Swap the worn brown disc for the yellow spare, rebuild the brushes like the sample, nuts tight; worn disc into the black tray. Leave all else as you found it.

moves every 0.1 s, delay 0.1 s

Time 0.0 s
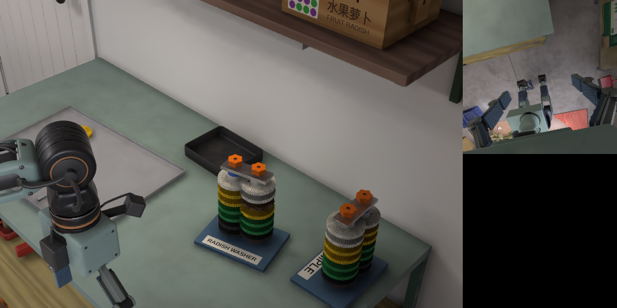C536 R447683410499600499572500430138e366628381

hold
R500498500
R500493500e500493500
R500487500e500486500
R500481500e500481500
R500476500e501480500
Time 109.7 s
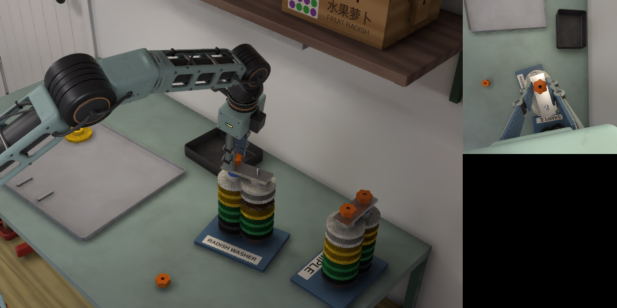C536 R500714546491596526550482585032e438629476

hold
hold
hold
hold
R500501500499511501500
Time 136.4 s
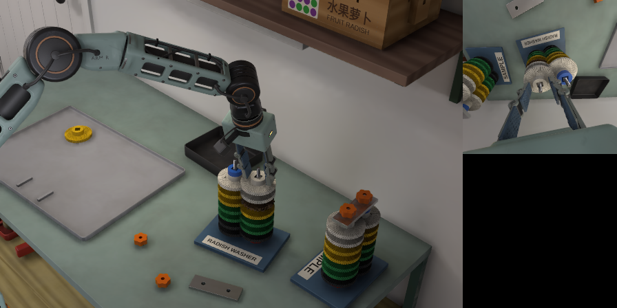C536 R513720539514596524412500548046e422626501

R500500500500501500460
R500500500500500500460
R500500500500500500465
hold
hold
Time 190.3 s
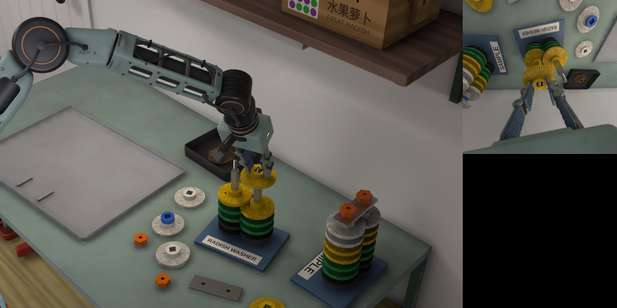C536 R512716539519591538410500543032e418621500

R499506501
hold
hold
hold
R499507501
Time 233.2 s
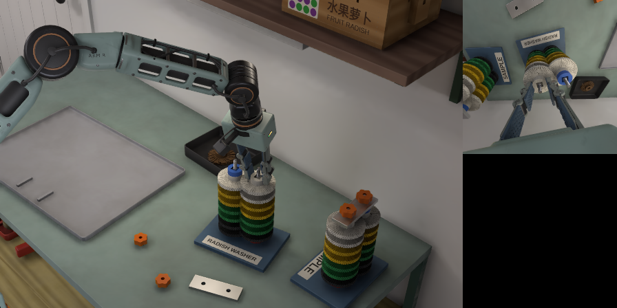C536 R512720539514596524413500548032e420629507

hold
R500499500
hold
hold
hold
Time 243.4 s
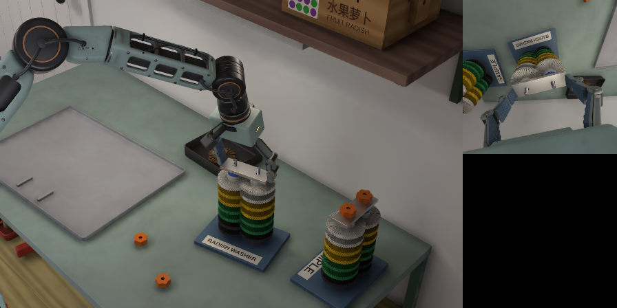C536 R506721543514596524414500551115e415627509

hold
hold
R500502500500500500523
hold
hold
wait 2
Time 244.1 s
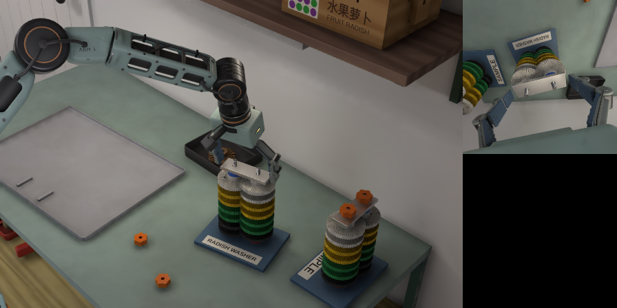C536 R506721543514596524414500551135e415627509

hold
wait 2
R500491500
R500482500500500500460
R500473500500500500460
R498470500500499500460
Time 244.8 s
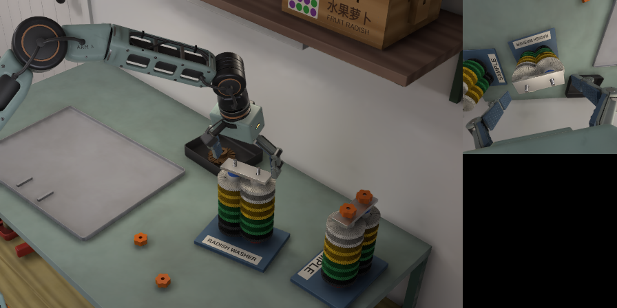C536 R506717543514596524414500551137e414626508

R486470499500495500460
R472476497500491500460
R459485496500489500460
R451496495499488500460
R448500495499488501471e466474488
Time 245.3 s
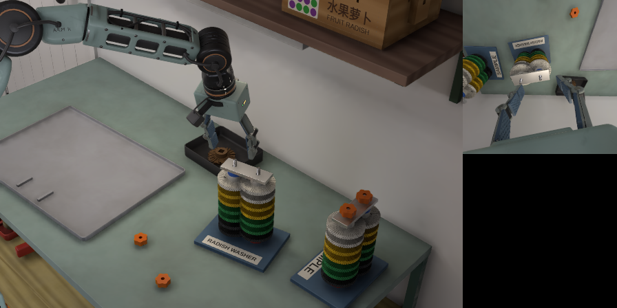C536 R495704542512596526409500541074e405615503

R447500495499488501500
R446501495500487501500
R446503495500487501500
R448508495499488501500
R451516496499488501500
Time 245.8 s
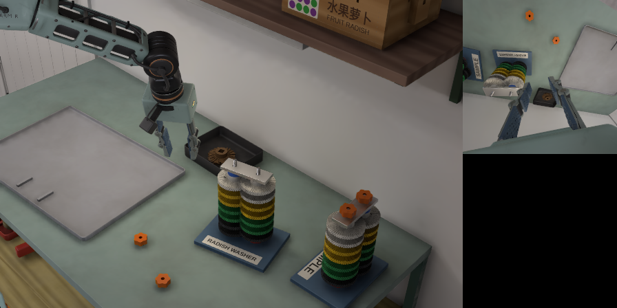C536 R467705540506596528402500518045e388601493

R458527496499488501500
R464537496499487501500
R476545498500487501500
R485551498500488500500
R493553498500488500500
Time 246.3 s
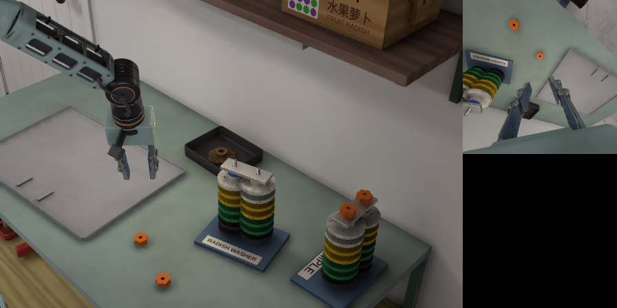C536 R445721538499596528400500495045e384599490

R497553499500487500500
R500553499500488500500
R500550500500489500500
R500540499500491500500e523524517
R500529499500494500500e516519512
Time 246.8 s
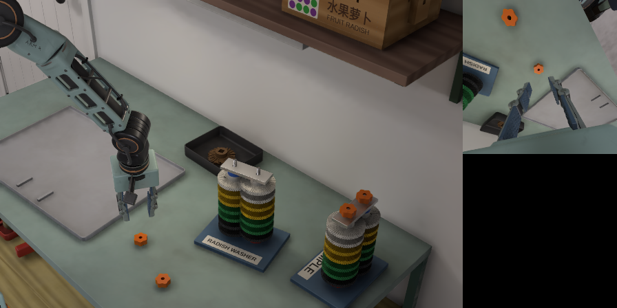C536 R443749538492596527404500472045e400611502

R500517500
R500509500
R500504500
R500502500
R500501500
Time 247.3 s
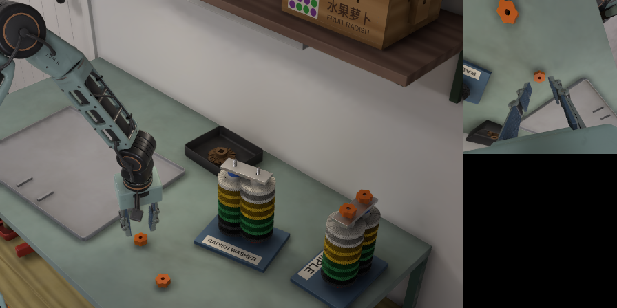C536 R443758537491596526405500467045e406617505

hold
hold
R499508501
R498516501
R499518501
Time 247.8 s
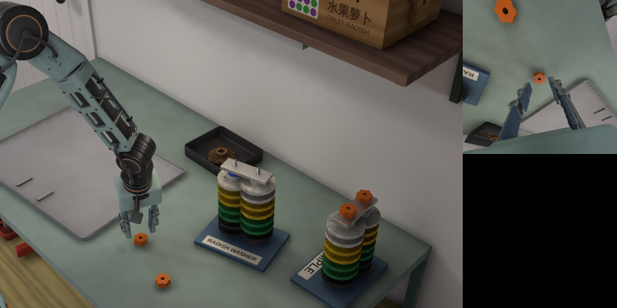C536 R443761538491596526405500467045e406618506

R500514500
R500509500500499499500
R500505500
R500502500500500500500
hold
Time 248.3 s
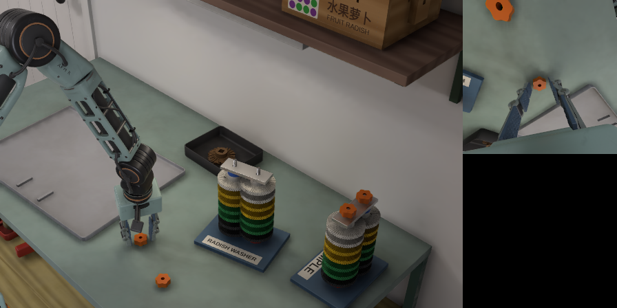C536 R443766538491596526406500467045e410622507

hold
R500500500500500500460
R500500500500500500460
R500500500500500500460
R500500500500500500461
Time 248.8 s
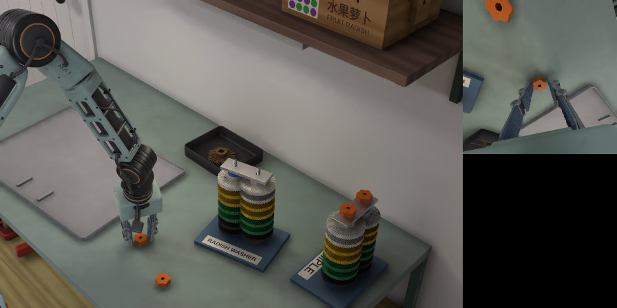C536 R443767538491596526406500467033e410622507

hold
hold
hold
hold
hold
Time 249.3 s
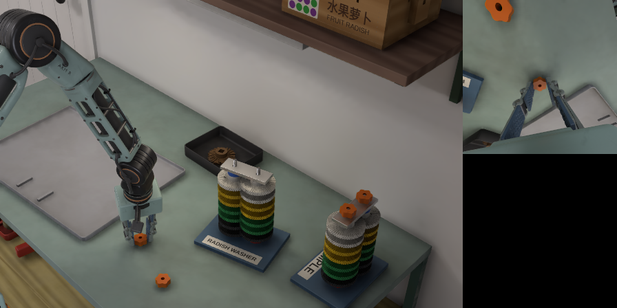C536 R443767538491596526406500467032e410622507

hold
R500490501
R500478501500502500500
R500463500500506500500
R500452500500511500500
R500445501500513500500
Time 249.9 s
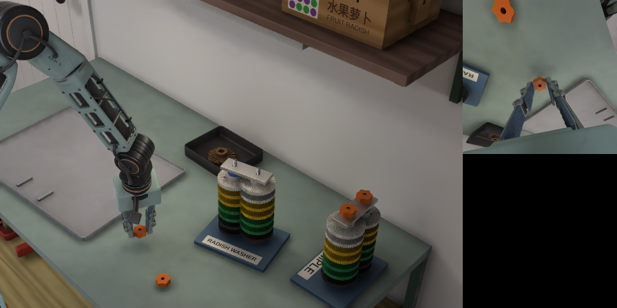C536 R443758538492596527404500471032e405616505

R499445500500513500500
R501443501500514501500
R502445501500514501500
R508444502500514501500
R515448503500513500500
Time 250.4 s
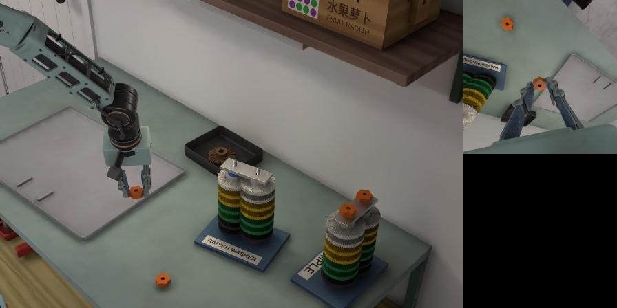C536 R443728538499596528400500496032e386600492

R528454505499513500500
R539462506500514500500
R548474508500514500500
R553485508500513500500
R556493509500513500500
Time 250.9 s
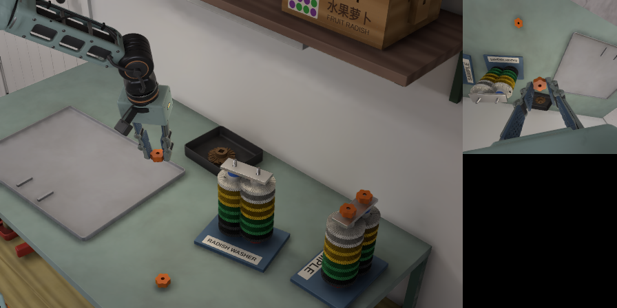C536 R459705540506596527402500521032e383599490

R556498509501514499500
R556501509501514499500
R553502508501513499500
R546505507500510499500e528528519
R535509506500507499500
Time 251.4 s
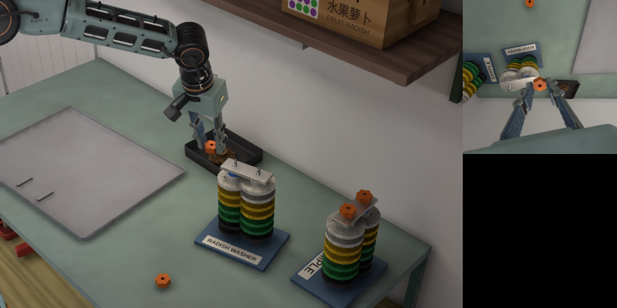C536 R489704545511596524411499545032e400613504

R520509504
R508508501501501499500
R501505500
R500502500
hold
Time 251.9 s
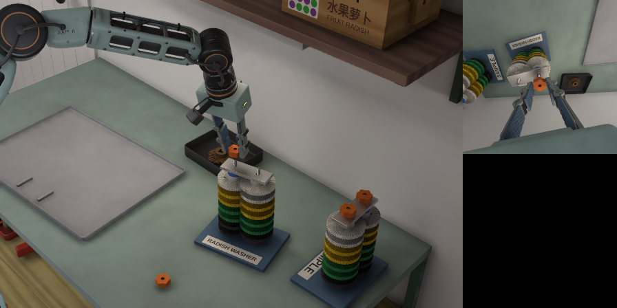C536 R499708546514596524414500551032e407620508

hold
R500500500
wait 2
R500503500
R499506499
R499507499
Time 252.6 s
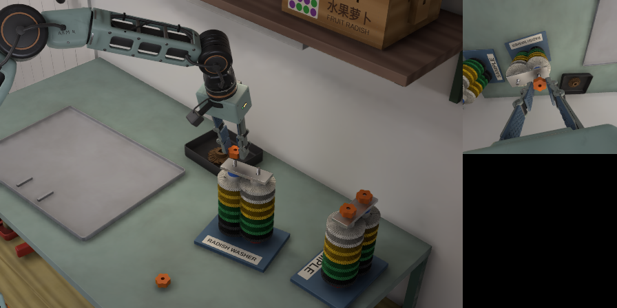C536 R499709546514596524414500551032e407620508

R500504500
R500503500
hold
R500501500
hold
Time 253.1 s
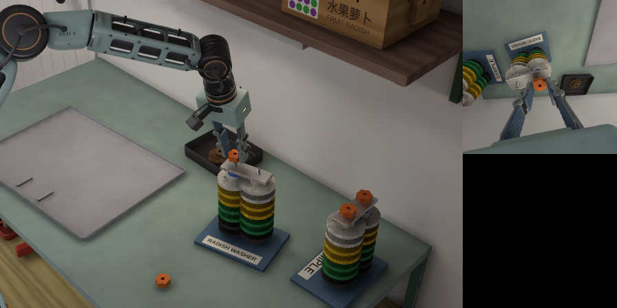C536 R499711546514596524414500551032e407621508

hold
R500503500
R500506500
R500506500
R500504500
R499503500
hold
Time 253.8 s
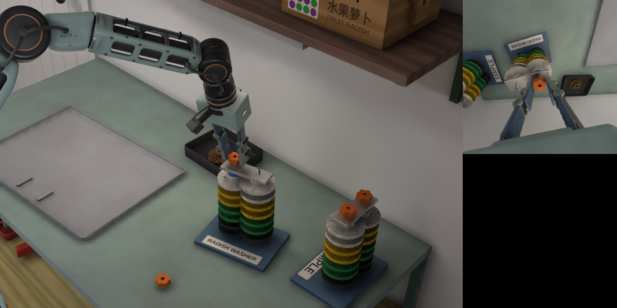C536 R499713546514596524414500551032e408621509

hold
hold
R499500500500500500513
hold
hold
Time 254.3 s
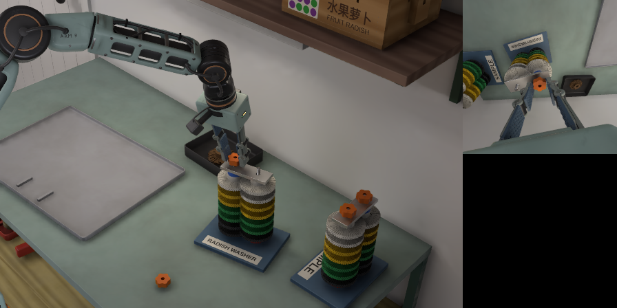C536 R499713546514596524414500551037e408621509

hold
hold
hold
R500492500
R499484499
R490478489500496500500
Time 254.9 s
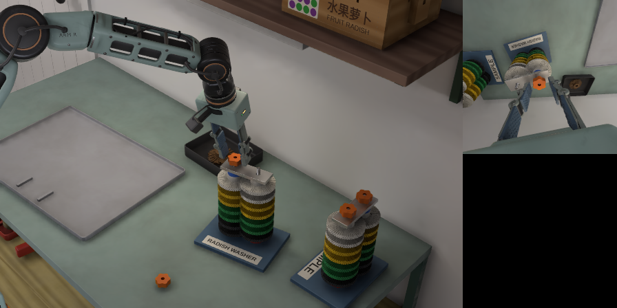C536 R499711546514596524414500551045e407621509

R479478478500492500500
R469485468500490500500
R463495462500489500500
R461501461499489500500
R461502460499489501500
